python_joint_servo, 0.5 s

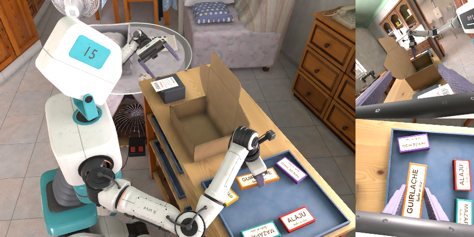R joints 85 50 -54 86 -109 105 34, 576 -353 921, 35 -3 -94, -10 -100 0, 49. L joints 36 51 5 88 -47 91 -76, 457 267 1027, 14 -99 -7, -91 -10 -40, 128. Torso joints 193. Base. Camera 66 -832 1856, 27 65 -71, 92 -38 0
right.servo_j([1.482, 0.878, -0.950, 1.509, -1.903, 1.830, 0.591])
right.gripper.move(0.049)
left.servo_j([0.622, 0.896, 0.080, 1.539, -0.815, 1.580, -1.325])
left.gripper.move(0.128)
torso.move(0.193)
base.move(0.000, 0.000, 0.000)

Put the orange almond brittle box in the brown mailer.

right.servo_j([1.819, 0.956, -1.238, 1.815, -1.589, 1.843, 0.907])
right.gripper.move(0.039)
left.servo_j([0.621, 0.895, 0.079, 1.537, -0.816, 1.580, -1.327])
